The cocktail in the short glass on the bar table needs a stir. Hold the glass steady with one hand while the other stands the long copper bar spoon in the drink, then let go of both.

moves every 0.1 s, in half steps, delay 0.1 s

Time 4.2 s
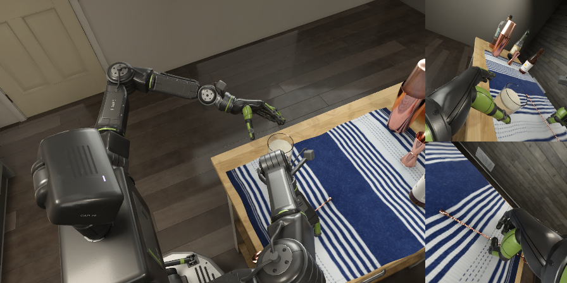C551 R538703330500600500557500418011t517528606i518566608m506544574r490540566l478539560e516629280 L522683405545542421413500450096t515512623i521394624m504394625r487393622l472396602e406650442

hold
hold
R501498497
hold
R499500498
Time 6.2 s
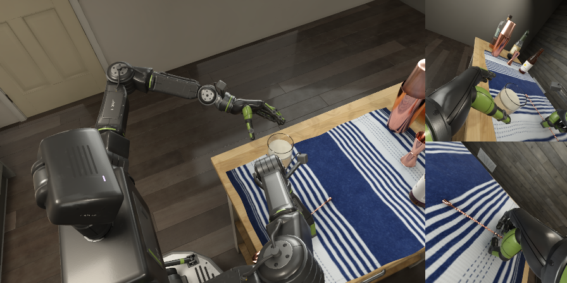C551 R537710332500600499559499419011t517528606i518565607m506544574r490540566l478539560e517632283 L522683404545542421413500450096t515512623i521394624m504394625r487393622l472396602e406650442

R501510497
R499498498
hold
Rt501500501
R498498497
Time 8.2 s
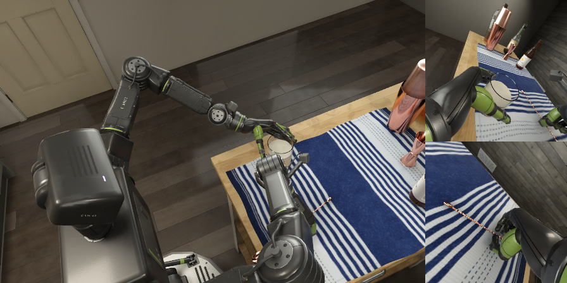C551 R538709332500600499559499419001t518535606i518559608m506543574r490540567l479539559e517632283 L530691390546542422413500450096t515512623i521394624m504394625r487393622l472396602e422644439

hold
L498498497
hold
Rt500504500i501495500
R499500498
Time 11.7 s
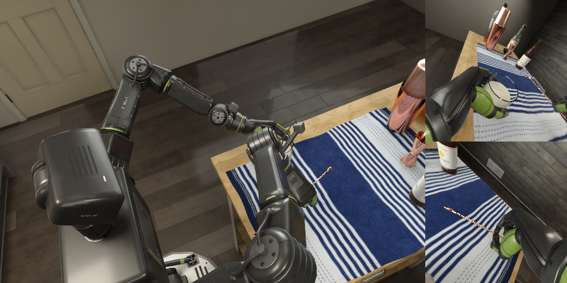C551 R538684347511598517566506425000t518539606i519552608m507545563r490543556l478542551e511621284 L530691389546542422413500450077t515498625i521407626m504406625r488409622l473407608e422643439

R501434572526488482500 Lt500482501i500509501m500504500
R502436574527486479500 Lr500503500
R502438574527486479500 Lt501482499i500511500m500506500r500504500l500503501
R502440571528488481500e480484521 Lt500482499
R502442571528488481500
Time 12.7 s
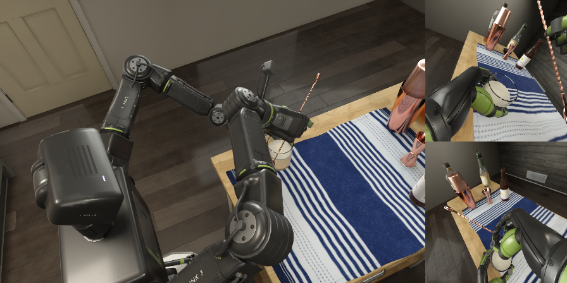C551 R541652390531569566585512448000t518539606i519552608m507545563r490543556l478542551e506622296 L530692389546542422414500450072t516496625i521409626m504408625r487409621l473410609e423643439

R503452573530486480500e502534535
R503454573530486480500
R503460568525488480500
R503470558522490483500
R503492539517492489500
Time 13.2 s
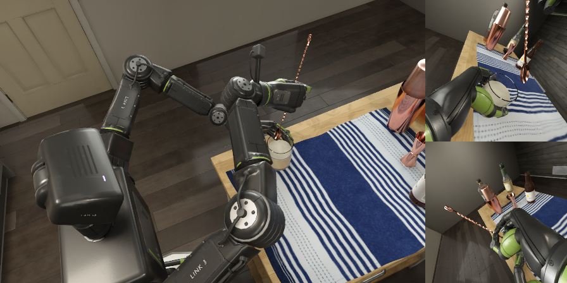C551 R542640410532546583591507460000t518539606i519552608m507545563r490543556l478542551e503628306 L530691389546542422414500450072t515496625i521409626m504408625r487409621l473410609e423643439

R502510521510496493500
R499512506505498497500
hold
hold
hold
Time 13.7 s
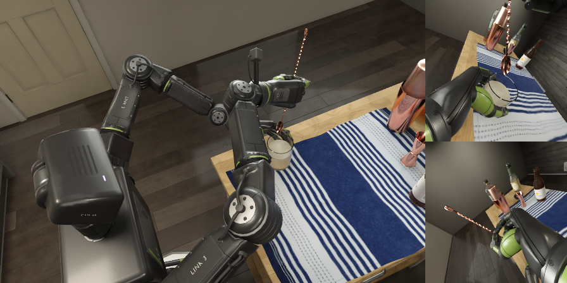C551 R542642414532541586593506463000t518539606i519552608m507545563r490543556l478542551e503630307 L530691389546542422413500450072t515496625i521409626m504408625r487409621l473410609e423643439

R499516491
R499534484
R498548479502500499500e525530488
R497550481e528542488
R494552480
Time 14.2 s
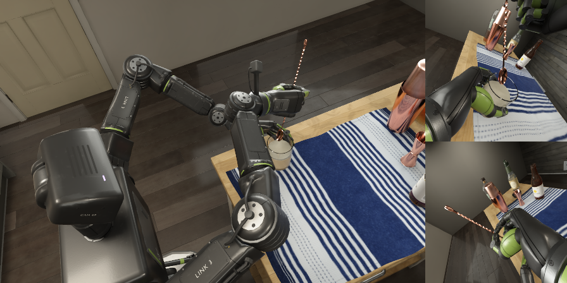C551 R542652411532540586593506463000t518539606i519552608m507545563r490543556l478542551e508635304 L530692389546542422414500450072t516496625i521409626m504408625r487409621l473410609e423643439

R494550480
R491550480
R489550481e518536490
R490546482e518548495
R493538486
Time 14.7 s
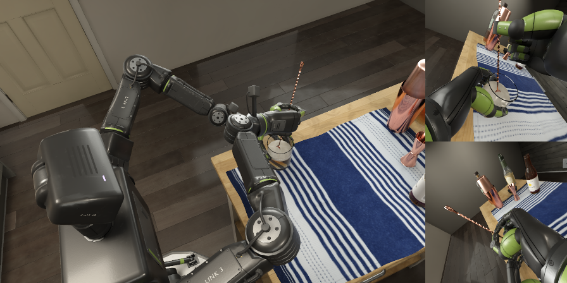C551 R540666406532540586593506463000t518539606i519552608m507545563r490543556l478542551e513644301 L530692389546542422413500450072t516496625i521409626m504408625r487409621l473410609e423643439

R494526487
R493518490 Lt500480499i499511500m500506500l500502500
hold
hold
hold
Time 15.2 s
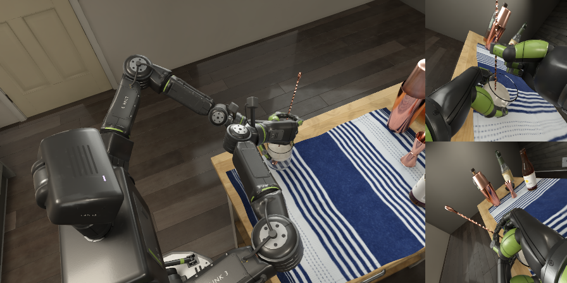C551 R539670404532540586593506463000t518539606i519552608m507545563r490543556l478542551e515647300 L530691389546542422413500450072t515496625i521409625m504408625r487409621l473412609e423643439

hold
Rt500503498i501497498
R498496494t499500500i500499500
Rt500498500i500502500
Rt500495500i499505500
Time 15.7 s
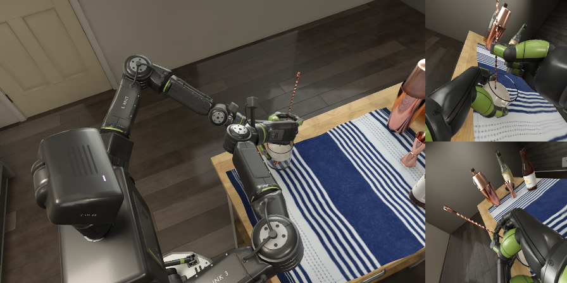C551 R539670404532540586593506463000t517538606i519552608m507545563r490543556l478542551e515646299 L530691389546542422413500450072t515496625i521409625m504408625r487409621l473412609e423643439

Rt500490500i498514499m500500502r500499502l500499501
Rt499489500i498516500m500499506r500500504l501498505
R497486492t500491501i499511500r500499504l500499503
R496472483t500495501m500500506r500499503l501498505
R493456471m500500505r500497504
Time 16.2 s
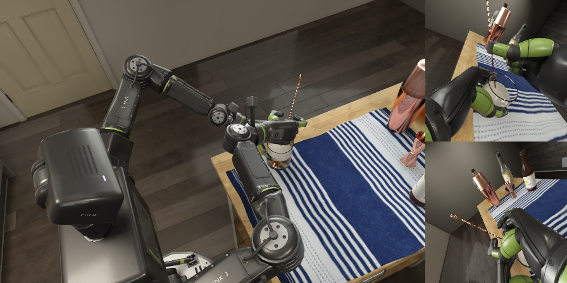C551 R539667403532540586593506463017t517525606i517569608m507544569r490542561l478540555e515645298 L530691389546542422413500450072t516496625i521409625m504408625r487409621l473412609e423643439

R490450463m500499505r500498504l501499504
R494466473l500500502
R498488489r500500502l500500502
Rr500500502
hold
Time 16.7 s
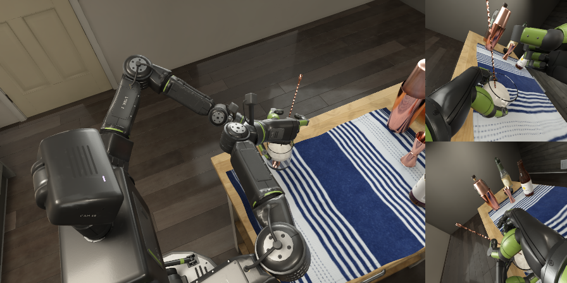C551 R538661398532540586593506463017t517524607i517569608m507543574r490540565l478539560e516641294 L530691389546542422413500450072t515496625i521409625m504408625r487409621l473412609e423643439

hold
R494474473 Lm500506499
R491450451 L497496499t500488501i500505501m500502500r500498501l500496499
R490442442 L497496499t499504501i500495501m500493500r500493501l499490497
R491448443 Lt500515499i500486499m500488500r500485500l499486494
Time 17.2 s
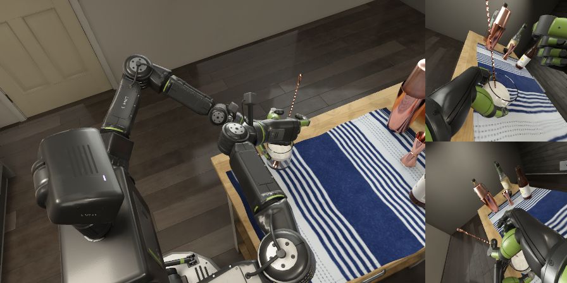C551 R537653390532540586593506463017t517524607i517569608m507543574r490540566l479539560e517637287 L530691389545542422413500450075t515497625i521407626m504406625r487406622l472407608e422643439

R491460455 Lt500517497i500487498m500487499l500488494
R494468466 L497498499m500492500r500492499
R497482481 L492494510t500504499
L482488524
L470480542l499498499
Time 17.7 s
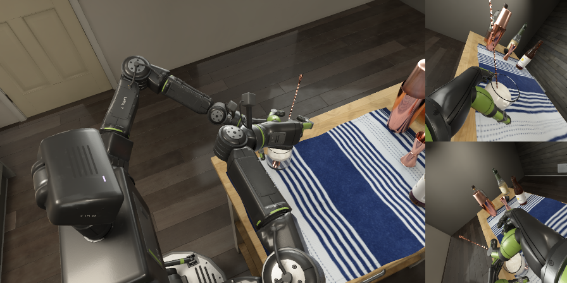C551 R536647383532540586593506463017t517524607i517569608m507543574r490540566l479539560e518633280 L528690392546542422414500450096t515513623i521394624m504393625r487394622l473398603e418645440

L459476554
L449476556
L442474554
L439472549501500502500e424518498
L441474545e426512494
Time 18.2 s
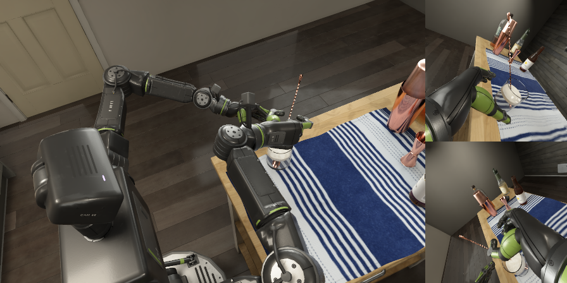C551 R535647383532540586593506463017t517524607i517569608m507543574r490540566l479539560e518633280 L515685407546542422414500450096t515513623i521394624m504393625r487393622l472396602e398654442

L451476535e442514493
L462484526e459514494
L479490512
hold
hold
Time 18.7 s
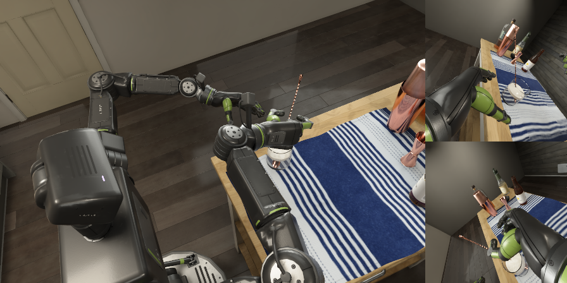C551 R535647383532540586593506463017t517524607i517569608m507543574r490540566l479539560e518633280 L506681413545542422413500450096t515513623i521394624m504393625r487393622l472396602e388656441

L501496497
hold
hold
hold
hold
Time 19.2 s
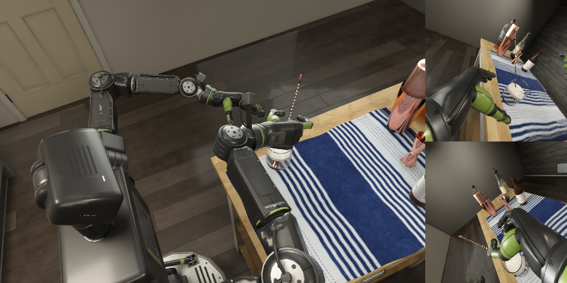C551 R535647383532540586593506463017t517524607i517569608m507543574r490540566l479539560e518633280 L507681413545542422413500450096t515513623i521394624m504393625r487393622l472396602e388656441

hold
hold
hold
hold
hold
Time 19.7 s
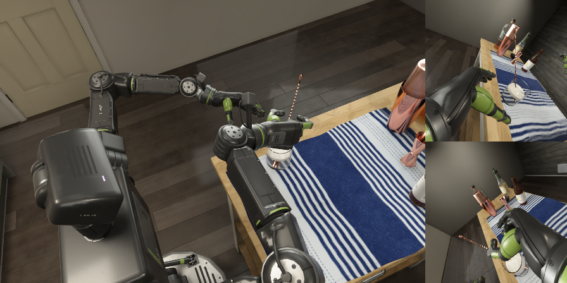C551 R535647383532540586593506463017t517524607i517569608m507543574r490540566l479539560e518633280 L507681413545542422413500450096t515513623i521394624m504393625r487393622l472396602e388656441

hold
hold
hold
hold
hold
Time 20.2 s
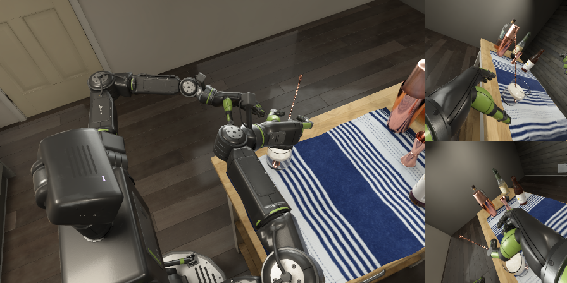C551 R535647383532540586593506463017t517524607i517569608m507543574r490540566l479539560e518633280 L507681413545542422413500450096t515513623i521394624m504393625r487393622l472396602e388656441

done
